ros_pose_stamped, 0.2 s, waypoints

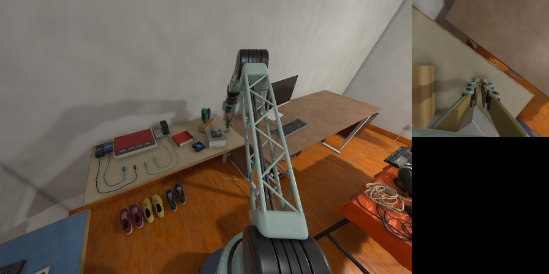R 888 -490 62, 0 0 -100, -88 -47 0, 8. Camera 56 171 796, 68 -35 -64, -46 -89 0
pose: {position: {x: 0.8878, y: -0.4905, z: 0.0619}, orientation: {x: -0.858, y: 0.514, z: 0.000, w: 0.000}}
gripper: {position: 0.0075}

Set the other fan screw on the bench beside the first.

pose: {position: {x: 0.8878, y: -0.4905, z: 0.0579}, orientation: {x: -0.858, y: 0.514, z: -0.001, w: 0.000}}
gripper: {position: 0.0000}
